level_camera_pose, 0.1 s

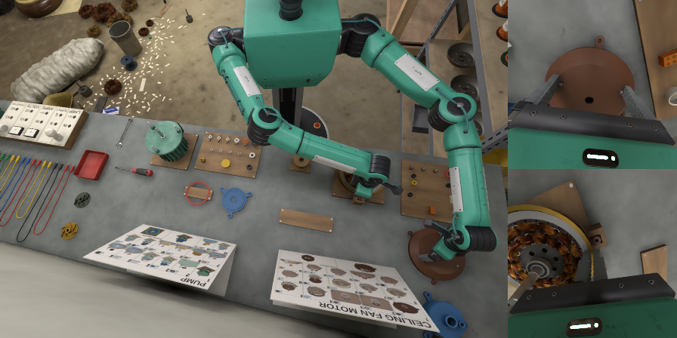R 291 956 283, -2 100 -4, -38 -5 -92, 5. L 524 984 85, 0 100 0, 73 0 68, 109. Base. Camera 1810, -11 92 38, 99 12 0
R573739321498600496462495408005 L631746271500600500573500568109 B500500500

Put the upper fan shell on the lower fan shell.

R573739320498600496462495408020 L631746271500600500573500568100
